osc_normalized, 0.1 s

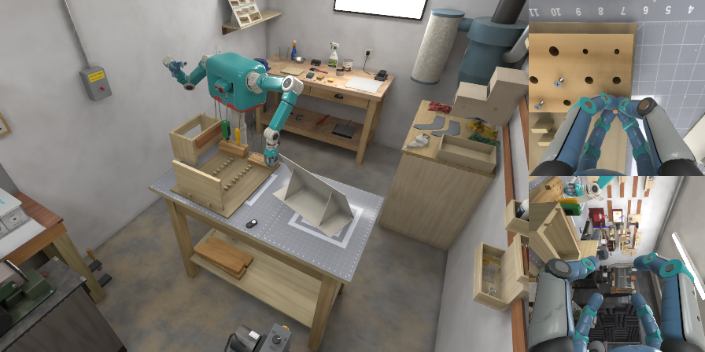R 303 -228 1382, 15 99 -1, 72 -10 69, 55, tips 0 -35 123, 34 0 123, 0 34 123, -34 0 123. L 218 607 1013, 1 0 -100, -88 47 -1, 2, tips 0 6 123, 8 0 122, 0 -9 123, -7 0 122. Base. Camera 1224 1672 2123, -52 -58 -63, -75 67 0

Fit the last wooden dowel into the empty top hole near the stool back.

[0.000, 0.000, 0.000, 0.000, 0.000, 0.000, 0.12, 0.000, 0.000, 0.000, 0.000, 0.000, 0.000, 0.000, 0.000, 0.000, 0.000, 0.000, 0.000, -0.001, 0.003, 0.050, 0.000, 0.000, 0.000, 1.00, 0.000, 0.000, 0.000, 0.000, 0.000, 0.000, 0.000, 0.000, 0.000, 0.000, 0.000, 0.000, 0.000, 0.000, 0.000]
